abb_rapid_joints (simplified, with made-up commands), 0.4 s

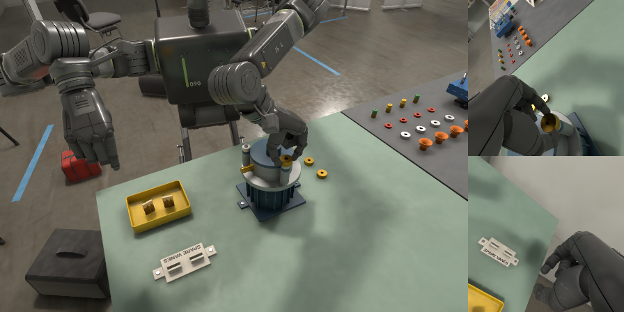R joints 118 50 -80 96 -95 82 -148, 565 -221 1048, 0 1 -100, 97 26 0, 7, tips 15 31 124, 15 63 125, 6 44 74, -10 40 66, -22 39 60. L joints 134 2 -129 63 116 -109 144, 560 126 980, 0 0 -100, 20 -98 0, 13, tips 15 -27 124, 15 -67 125, 6 -44 74, -10 -41 66, -21 -39 59. Torso joints 177. Base. Camera 1037 -51 1417, -76 10 -65, 17 98 -5
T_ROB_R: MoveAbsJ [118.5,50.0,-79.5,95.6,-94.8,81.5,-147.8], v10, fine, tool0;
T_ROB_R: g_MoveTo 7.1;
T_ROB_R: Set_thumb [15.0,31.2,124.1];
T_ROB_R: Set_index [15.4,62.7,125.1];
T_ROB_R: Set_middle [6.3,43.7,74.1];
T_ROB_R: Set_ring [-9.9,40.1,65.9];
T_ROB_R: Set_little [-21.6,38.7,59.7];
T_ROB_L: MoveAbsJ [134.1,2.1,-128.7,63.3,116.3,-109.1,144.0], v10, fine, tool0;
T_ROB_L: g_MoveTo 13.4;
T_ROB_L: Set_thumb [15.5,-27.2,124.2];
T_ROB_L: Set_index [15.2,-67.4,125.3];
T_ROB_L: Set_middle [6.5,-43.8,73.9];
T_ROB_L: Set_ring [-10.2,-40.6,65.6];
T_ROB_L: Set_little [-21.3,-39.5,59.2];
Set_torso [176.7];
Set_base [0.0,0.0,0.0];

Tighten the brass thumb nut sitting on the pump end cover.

T_ROB_R: g_MoveTo 7.3;
T_ROB_R: Set_thumb [14.4,31.4,124.6];
T_ROB_R: Set_index [15.4,62.7,124.6];
T_ROB_R: Set_middle [6.1,43.0,73.4];
T_ROB_R: Set_ring [-9.9,40.1,66.0];
T_ROB_R: Set_little [-21.3,38.8,59.8];
T_ROB_L: MoveAbsJ [139.5,16.9,-121.1,91.4,93.6,-88.7,113.3], v300, fine, tool0;
T_ROB_L: g_MoveTo 0.0;
T_ROB_L: Set_thumb [15.6,-36.0,121.8];
T_ROB_L: Set_index [16.0,-56.5,122.7];
T_ROB_L: Set_middle [6.6,-43.8,68.3];
T_ROB_L: Set_ring [-10.2,-40.6,61.3];
T_ROB_L: Set_little [-20.4,-39.5,55.8];
Set_base [0.1,0.0,0.0];
